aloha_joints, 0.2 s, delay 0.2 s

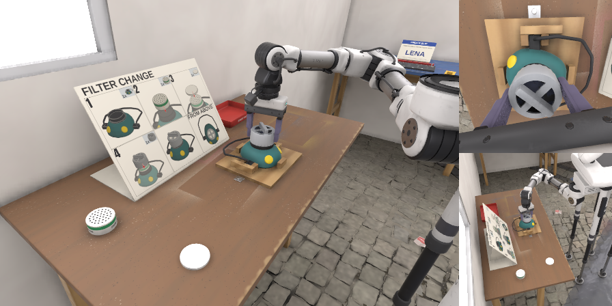R joints 64 97 -78 122 -78 95 -43, 637 -15 915, 0 1 -100, 98 21 0, 72. Torso joints 561. Base. Camera 302 644 1280, 49 -71 -51, -82 -58 2
[1.125, 1.696, -1.369, 2.135, -1.353, 1.666, -0.747, 0.65, 0.561, 0.000, 0.000, 0.000]

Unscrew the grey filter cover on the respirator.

[1.116, 1.662, -1.352, 2.136, -1.374, 1.700, -1.629, 0.56, 0.562, 0.000, 0.000, 0.000]
